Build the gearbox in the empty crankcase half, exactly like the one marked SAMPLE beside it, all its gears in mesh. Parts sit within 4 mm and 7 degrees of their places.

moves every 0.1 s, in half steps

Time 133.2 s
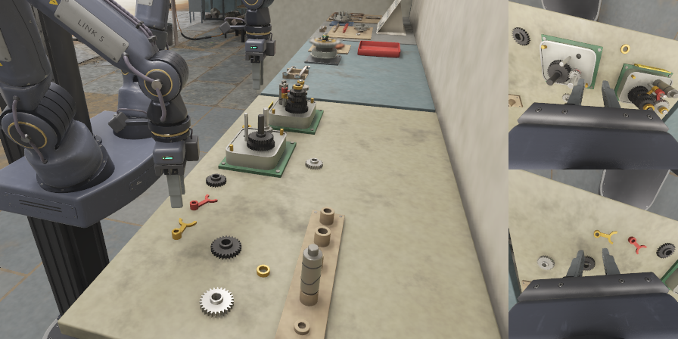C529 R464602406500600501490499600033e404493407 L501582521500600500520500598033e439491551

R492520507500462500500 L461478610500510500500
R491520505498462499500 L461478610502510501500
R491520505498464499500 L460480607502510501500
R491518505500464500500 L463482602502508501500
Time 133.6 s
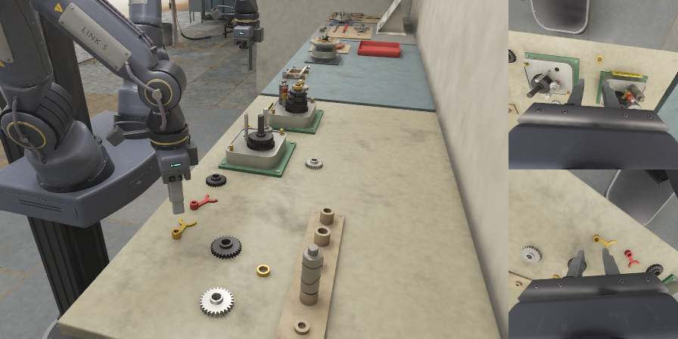C529 R463606407500600500467500594033e406493407 L494578540501600500526500597033e424494565

R491520505500464500500 L467482593502508501500
R490530507500468500500 L474486572
R490536508500476500500 L483490547500502500500
R491536505 L490494526
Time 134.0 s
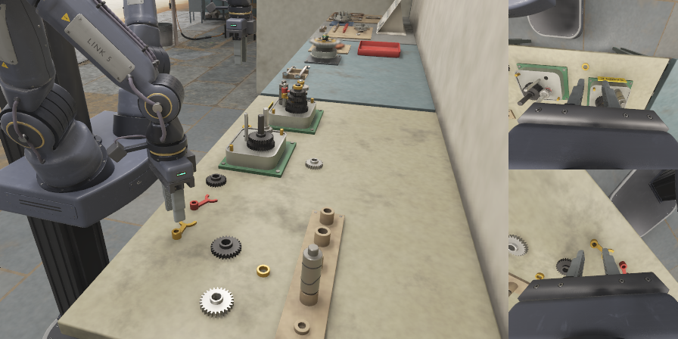C529 R461613409500600500446500584033e410494406 L489576556500600500529500596033e415497571

R492534503500496500500 L493496515
R497524501 L495498506
R497514501 L496498505
R498506499
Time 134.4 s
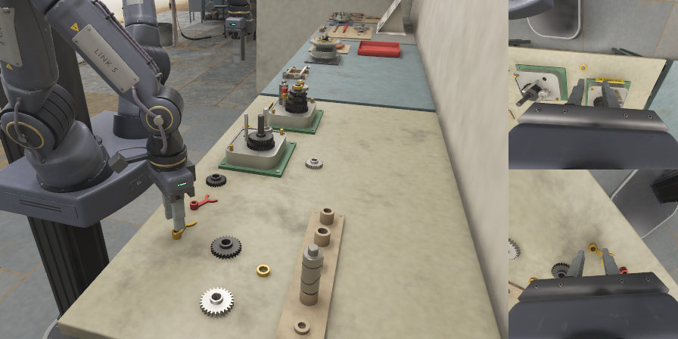C529 R461617409499600500446500584033e414496405 L488575558500600500529500596033e413497572

hold
R498502499
hold
hold
hold
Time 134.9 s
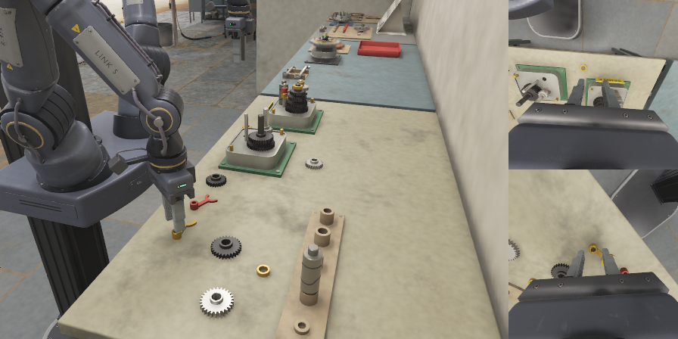C529 R461618409500600500446500584033e415496405 L488575558500600500529500596033e413497572

R497510501
R497522501501498498500
R498530499
R498528499
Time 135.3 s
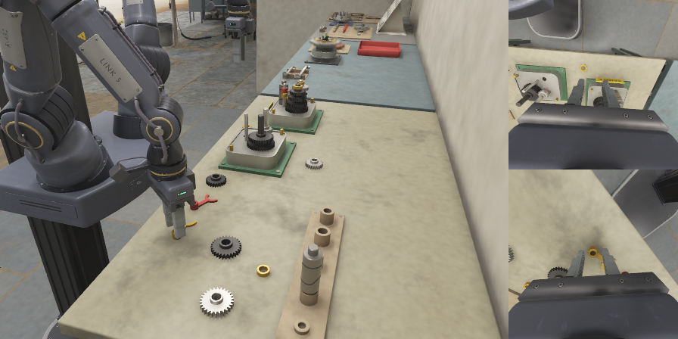C529 R460622409500600500445500583033e419497405 L488575558500600500529500596033e413497572

R500518500
hold
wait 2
R497498501500500500467
hold
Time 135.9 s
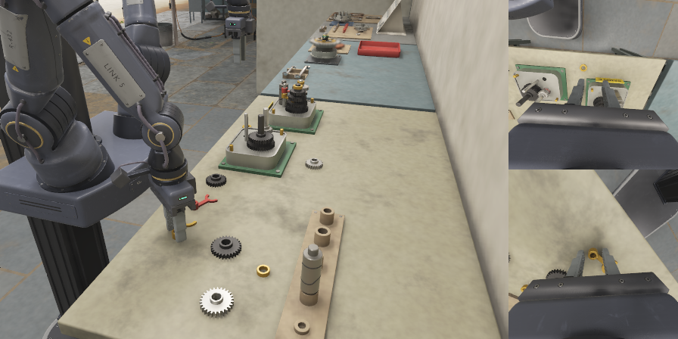C529 R460624409500600500445500584033e421498404 L488575558500600500529500596033e413497572

hold
hold
hold
hold
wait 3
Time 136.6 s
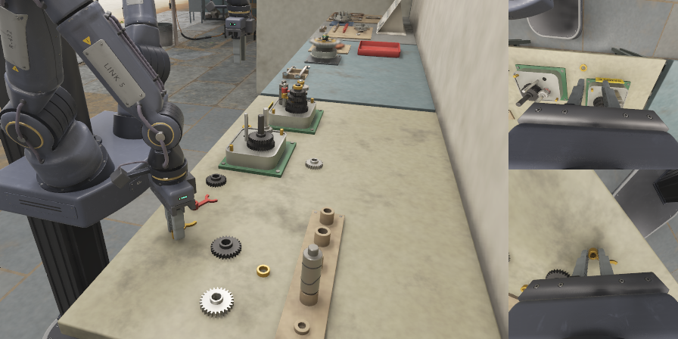C529 R460624409500600500445500584019e421498405 L488575558500600500529500596033e413497572

hold
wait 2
R499484502
R502468510500502500500
R510458531500508500500
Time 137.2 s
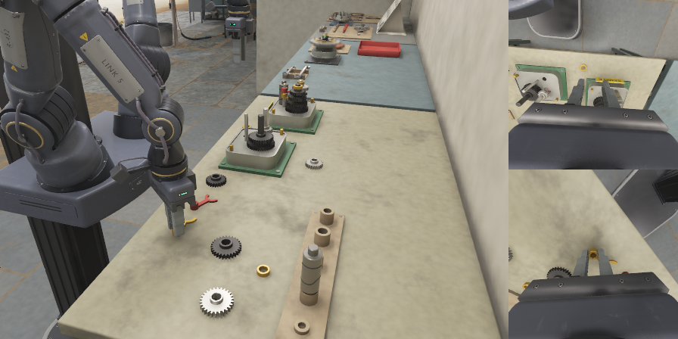C529 R461622409500600500445500584018e418497405 L488575558500600500529500596033e413497572

R516458551500514500500
R519464559500526500500
R519472559500536500500
R519478555500540500500
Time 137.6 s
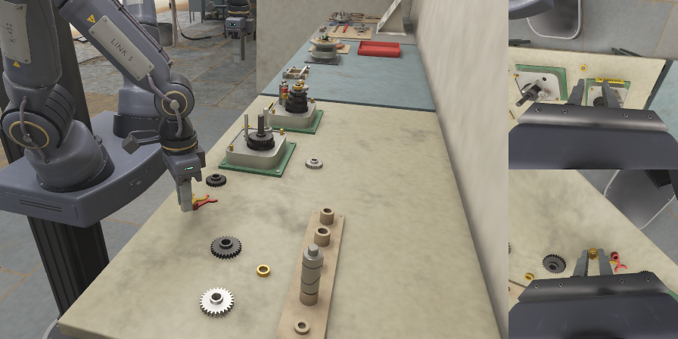C529 R465614421500600500460500592018e417494410 L488575558500600500529500596033e413497572

R519478555500540500500
R517480554502540501500
R518480557503540499500
R517478554501540498500
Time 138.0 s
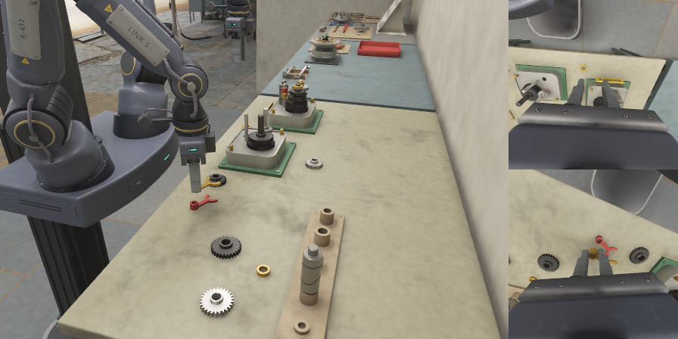C529 R469610432500600500488500599018e419493416 L488575558500600500529500596033e413497572

R517478554500540500500
R519478555500540500500
R519480555502540501500
R517478554500540500500
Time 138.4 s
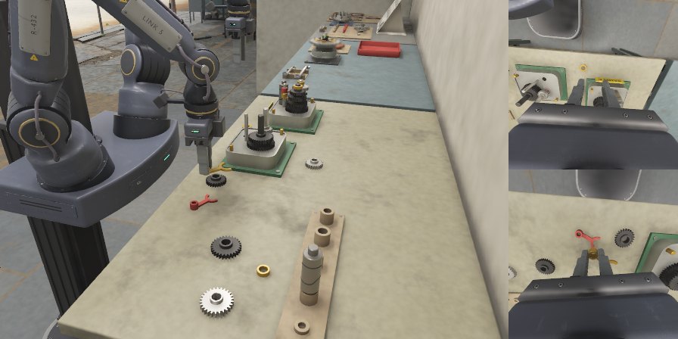C529 R473606443500600500516500599018e421493423 L488575558500600500529500596033e413497572

R517478554500542500500
R517478554501542498500
R517478554501540498500
R519478555503540499500 L498498499
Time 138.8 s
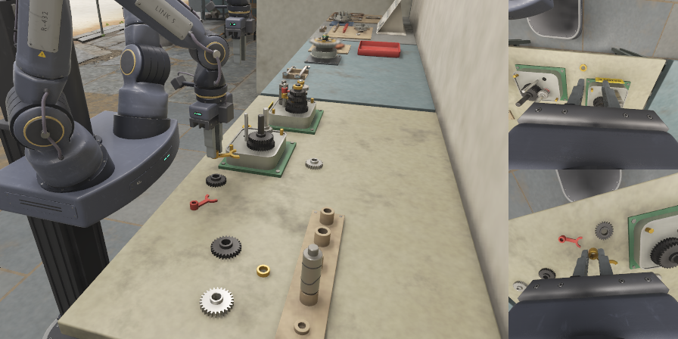C529 R477602453500600500541500591018e422492430 L488575558500600500529500596033e413497572

R519478555502540501500
R519478555500540500500
R517478554500540500500
R517478554501540498500
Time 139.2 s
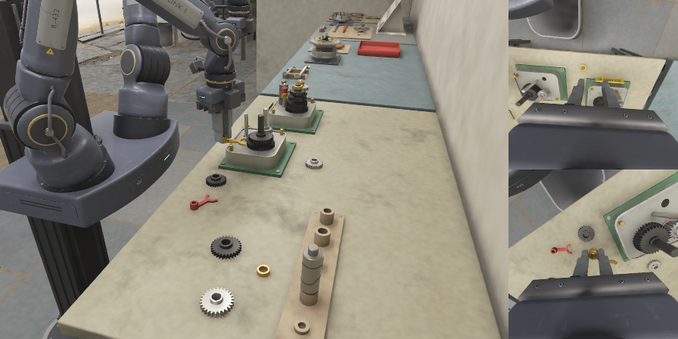C529 R481598464500600500565500576018e424493438 L488575558500600500529500596033e413497572

R517478554500542500500
R519478555500542500500
R520478553500540500500
R518478552501538498500
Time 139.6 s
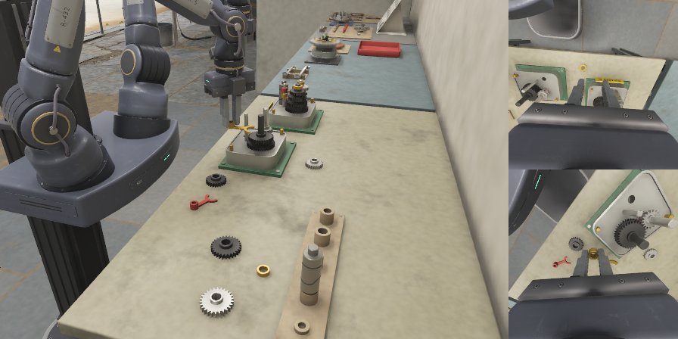C529 R486593477500600500586500551018e426494447 L488575558500600500529500596033e413497572

R516478551501540498500
R517478554500540500500
R517480554502540501500
R519480555500536500500
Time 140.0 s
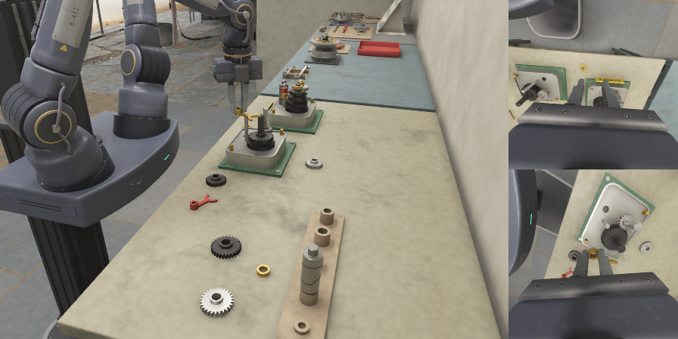C529 R490589489500600500597500524018e427497455 L488575558500600500529500596033e413497572

R519482555501530498500
R516488551501518498500
R512496541
R505504522
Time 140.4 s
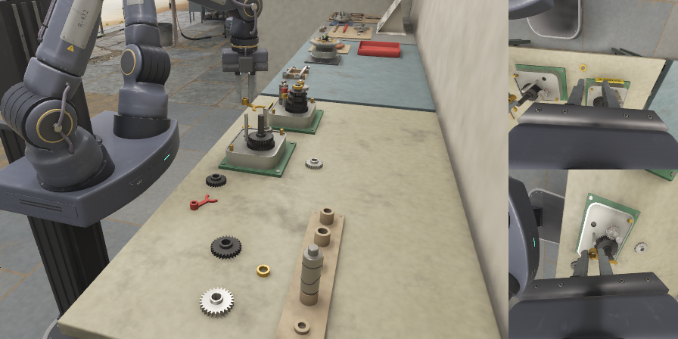C529 R494586499500600500600500510018e430500463 L488575558500600500529500596033e413497572

R501510507
R498508499
hold
R497500497
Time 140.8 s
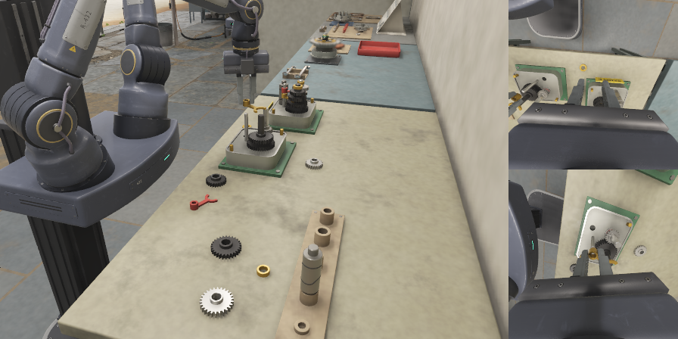C529 R494588500500600500600500510018e430501464 L488575558500600500529500596033e413497572

R497500497
hold
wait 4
R497498497
hold
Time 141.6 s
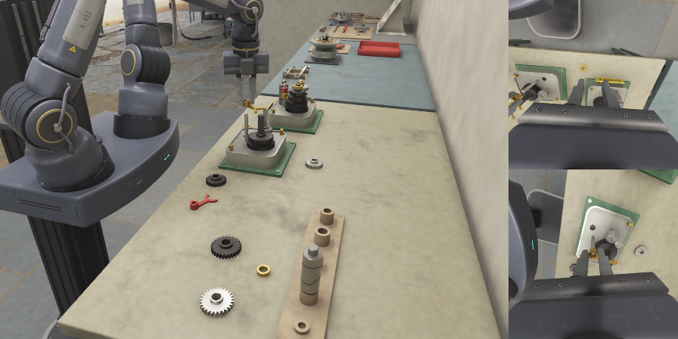C529 R494588500500600500600500510018e430501464 L488575558500600500529500596033e413497572

hold
hold
R497508501500498500500
R497518501
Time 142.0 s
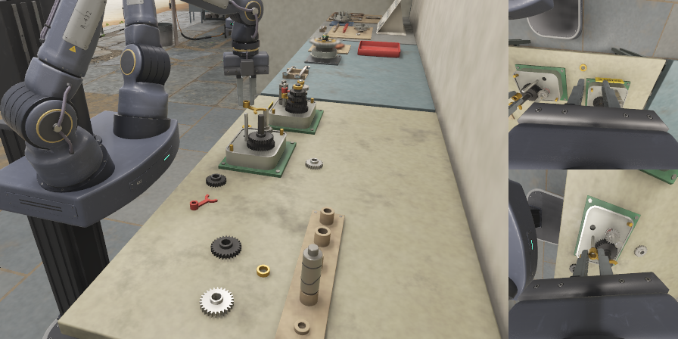C529 R494590500500600500599500511018e431501464 L488575558500600500529500596033e413497572

R498526499500498500500
R498528499
R498528499
R498526499
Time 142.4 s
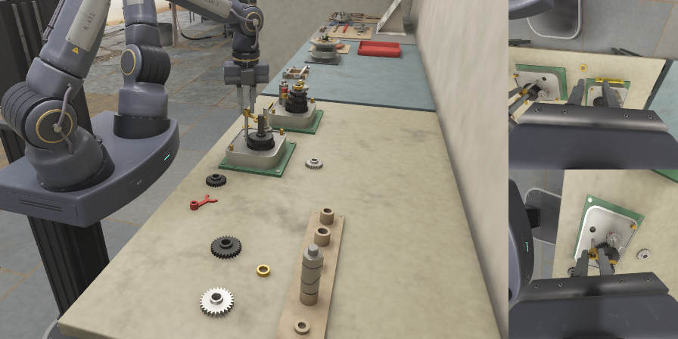C529 R494596500500600500599500511018e432503465 L488575558500600500529500596033e413497572

R498528499
R498528499
R496528498
R496528498
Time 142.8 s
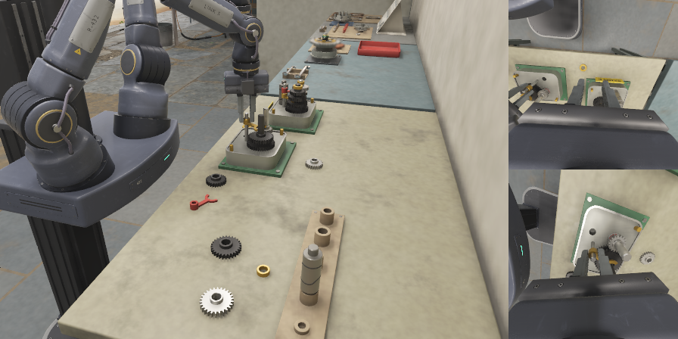C529 R494602500500600500599500511018e434504466 L488575558500600500529500596033e413497572

R496526498
R498522499
R498512499
hold
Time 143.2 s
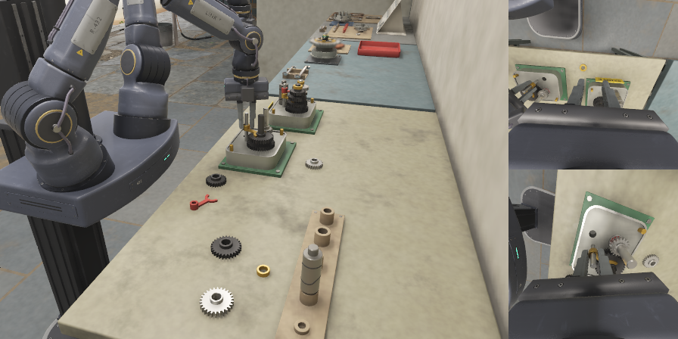C529 R494605500500600500599500511018e436506468 L488575558500600500529500596033e413497572

hold
R499500497500500500512
hold
hold
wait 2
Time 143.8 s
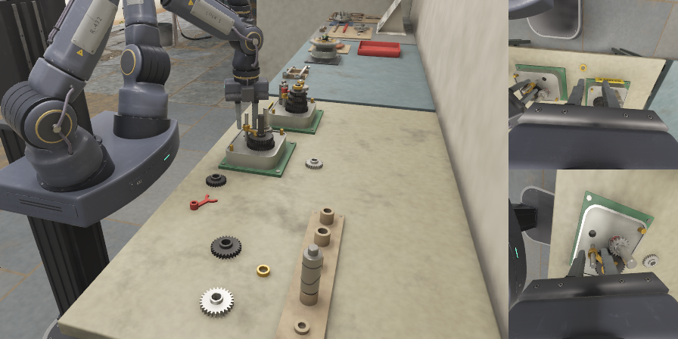C529 R494606500500600500599500511030e436506468 L488575558500600500529500596033e413497572

hold
R496498500
hold
hold
hold
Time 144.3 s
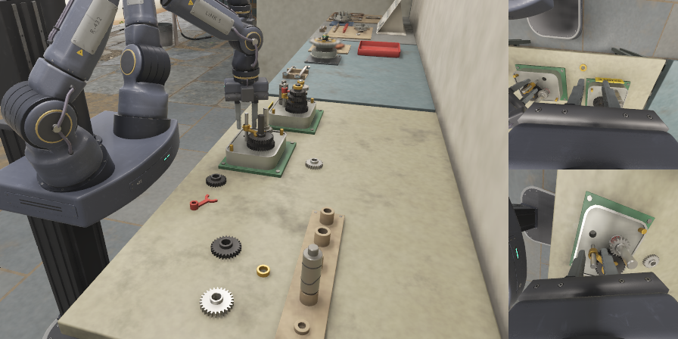C529 R494606500500600500599500511030e436506468 L488575558500600500529500596033e413497572

R498482499500500500510
R497462497500498500500
R498432486500494500500
R497420468500486500500
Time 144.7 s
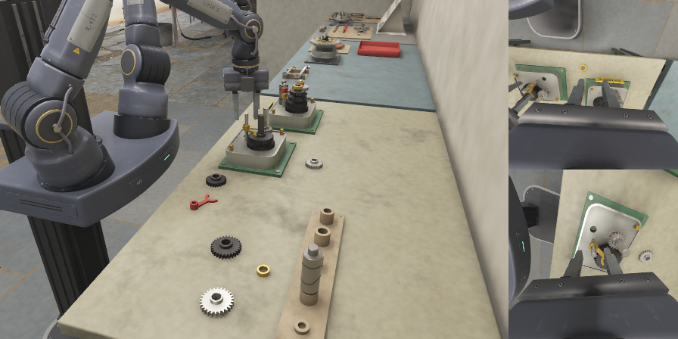C529 R494596499500600500599500514040e433503465 L488575558500600500529500596033e413497572

R493438433500474500500
R490472401500464500500
R488502385500460500500
R487518382500460500500
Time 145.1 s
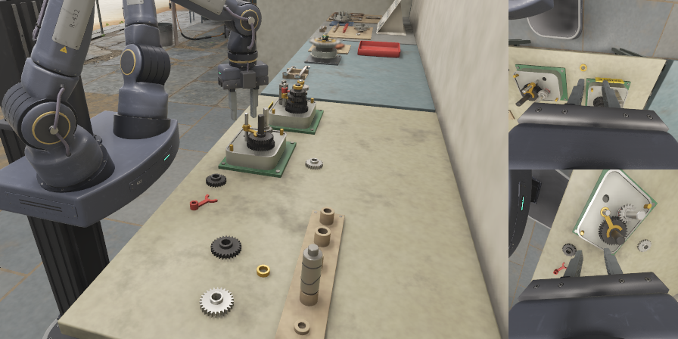C529 R493591482500600500594500535040e430497451 L488575558500600500529500596033e413497572

R487526384500460500500
R488528385500460500500
R489528383500460500500
R488528381498458499500
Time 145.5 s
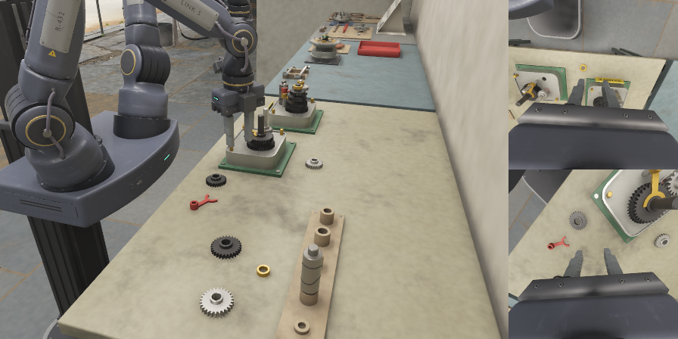C529 R491598455500600501578500563040e429495437 L488575558500600500529500596033e413497572

R486528380498458499500
R487526384498460499500
R488526385500460500500
R488528385500460500500
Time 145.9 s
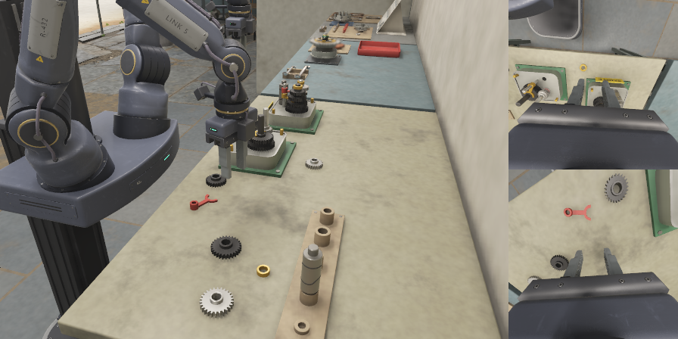C529 R488604431500600501556500583040e428495423 L488575558500600500529500596033e413497572

R487528382500460500500
R488528385498460499500
R490532386498464499500
R491536399498474499500
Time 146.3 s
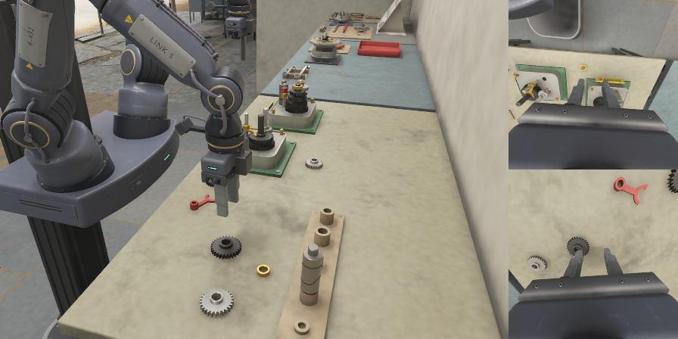C529 R487610408500600500533500594040e428498412 L488575558500600500529500596033e413497572

R491536428500486500500
R495532458
R497524483
R498514495498500499500
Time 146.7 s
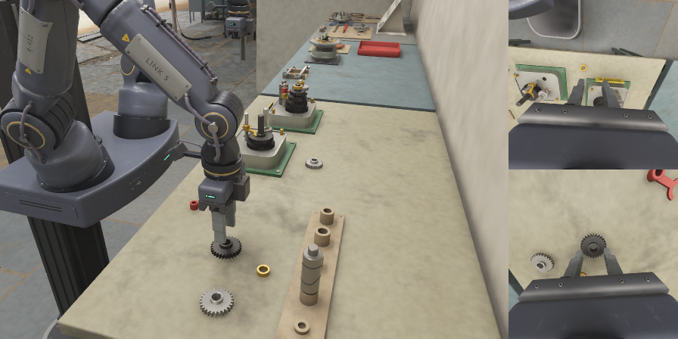C529 R486617400500600501529499596040e431502407 L488575558500600500529500596033e413497572

R497508501
hold
hold
R498500499
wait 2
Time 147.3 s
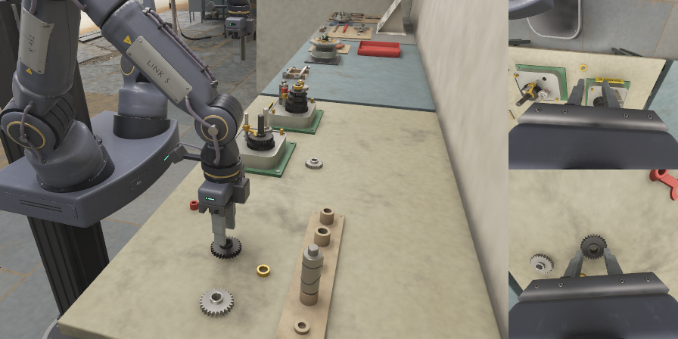C529 R486618400500600500529500596040e432502407 L488575558500600500529500596033e413497572

R499510502
R499520502
R498526499
R498524499
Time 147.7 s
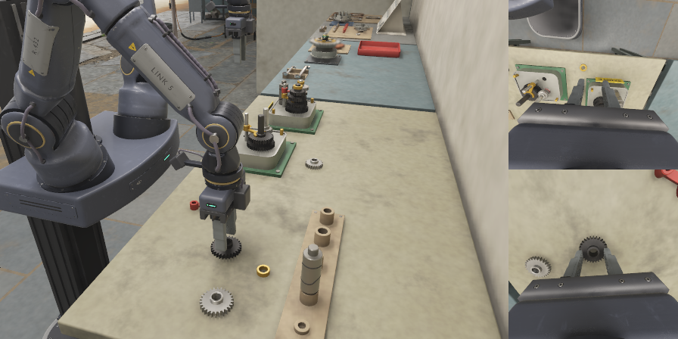C529 R486622400500600500529500596040e434504407 L488575558500600500529500596033e413497572

R498516499
hold
hold
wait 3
R499500502
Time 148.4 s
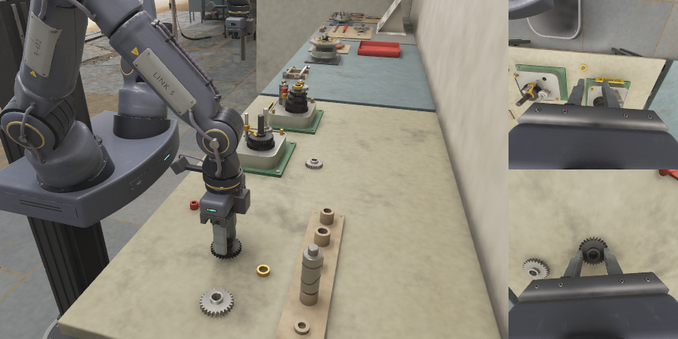C529 R486623400500600500529500596040e436505406 L488575558500600500529500596033e413497572

hold
hold
hold
R498498499500500500460
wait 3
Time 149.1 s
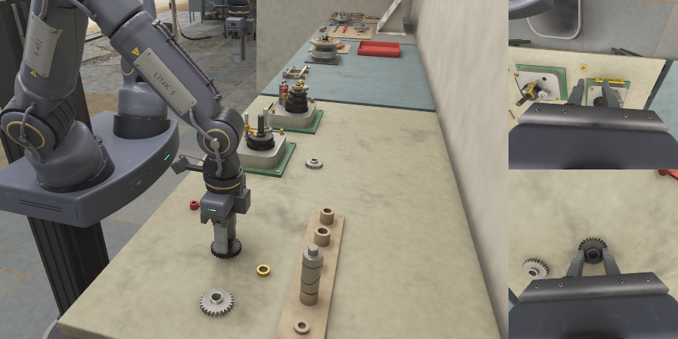C529 R486623400500600500529500596034e436505407 L488575558500600500529500596033e413497572

hold
hold
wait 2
R498484504
R501468513
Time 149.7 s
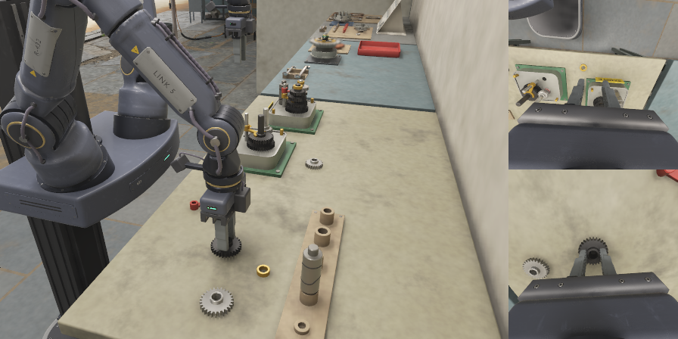C529 R486622400500600500529500596025e435504407 L488575558500600500529500596033e413497572

R506454540
R512448571
R517448593
R518454605
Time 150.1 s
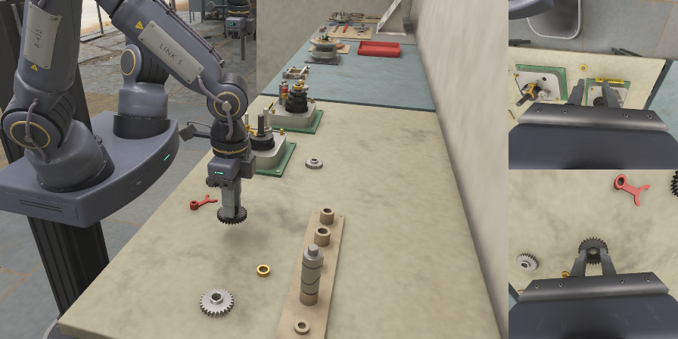C529 R489612415500600500529500596025e432500413 L488575558500600500529500596033e413497572

R519458608
R520458610
R519456608
R519456608
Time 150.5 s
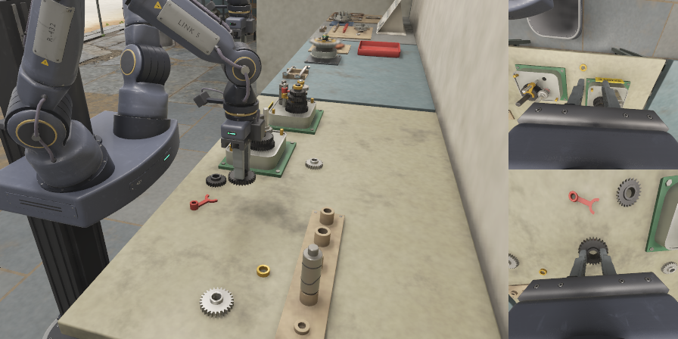C529 R493603438500600500529500596025e432498423 L488575558500600500529500596033e413497572

R520456610
R519458608
R519456608
R519456609e513506559
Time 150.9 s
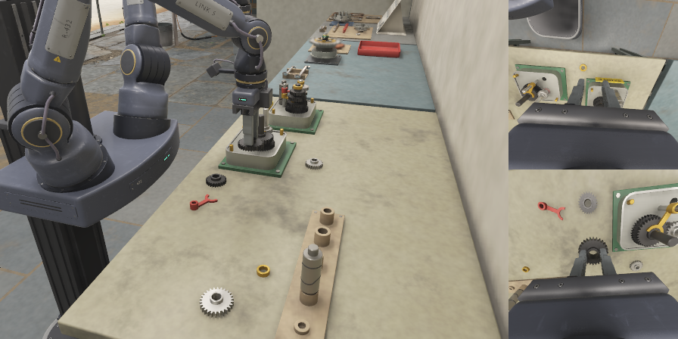C529 R498595460500600500529500596025e434498433 L488575558500600500529500596033e413497572

R519458608e514508561
R519458608
R519458603
R518464596
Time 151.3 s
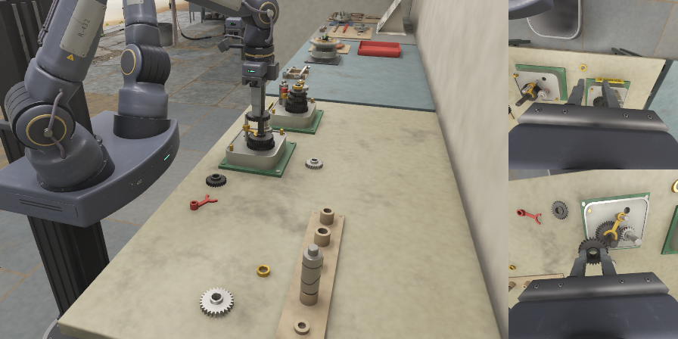C529 R502587480500600500529500596025e437500445 L488575558500600500529500596033e413497572

R512482571
R507498547
R502508521
R500508504
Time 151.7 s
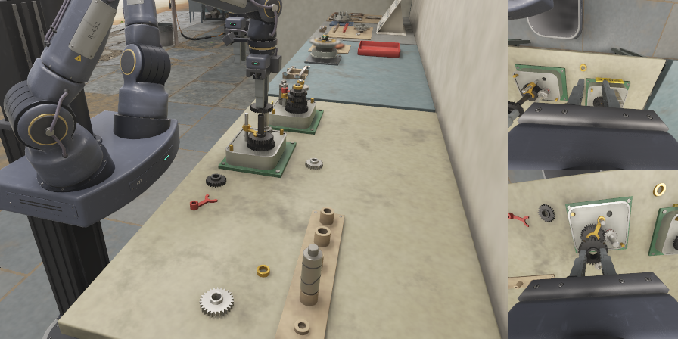C529 R504586491500600500529500596025e440503452 L488575558500600500529500596033e413497572

R496506498
R497504497
hold
hold
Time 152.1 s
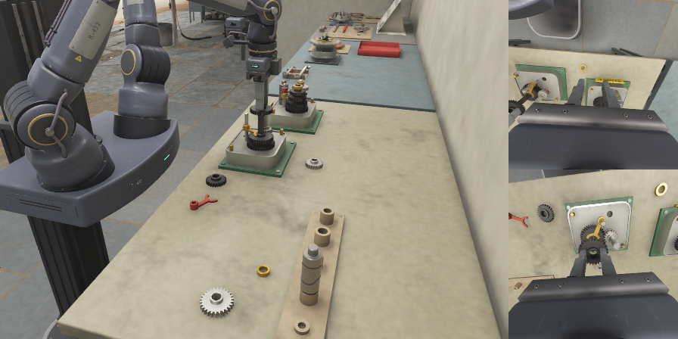C529 R504587491500600500529500596025e441503452 L488575558500600500529500596033e413497572

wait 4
R496496498
hold
hold
hold
R497508497500502500500
R497520497
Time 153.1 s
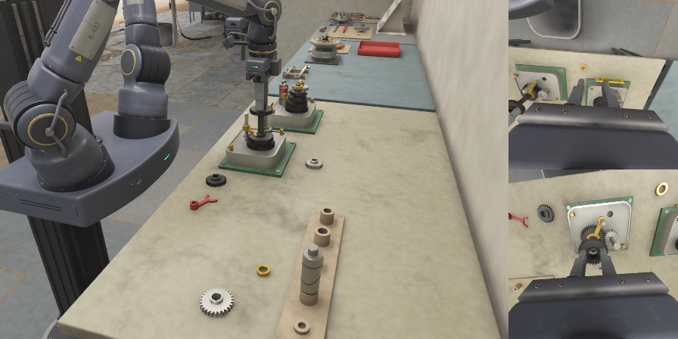C529 R504588491500600500529500596025e441503452 L488575558500600500529500596033e413497572

R496528498
R496528498
R496530498
R496530498
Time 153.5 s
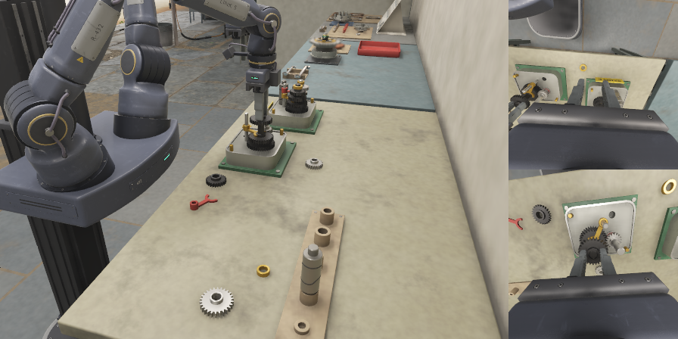C529 R504594491500600500530500595025e442505453 L488575558500600500529500596033e413497572

R498530499
R498528499
R498526499
R496522498
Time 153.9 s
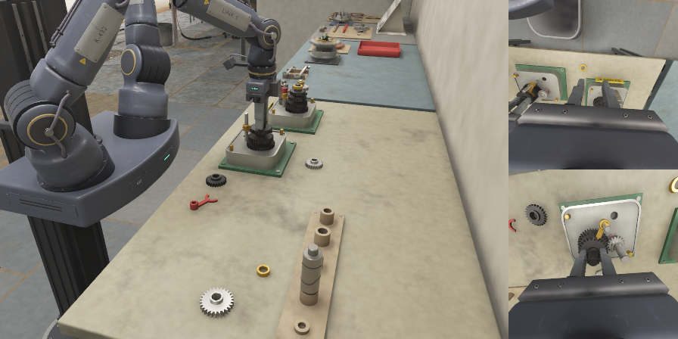C529 R504601491500600500530500595025e444507454 L488575558500600500529500596033e413497572

R496514498
hold
hold
R498498499
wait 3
R496498498500500500512
hold
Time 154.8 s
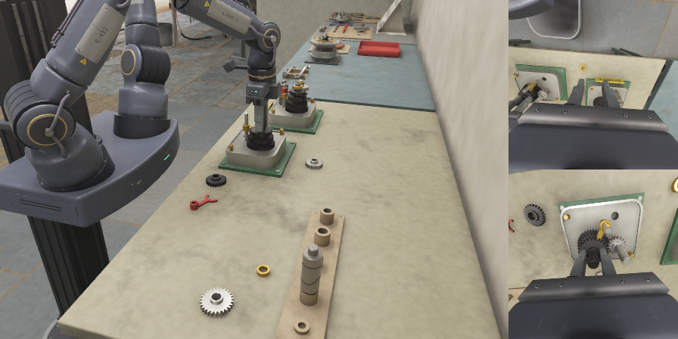C529 R504602491500600500530500595025e445507454 L488575558500600500529500596033e413497572

hold
hold
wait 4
R498486499
R503474497
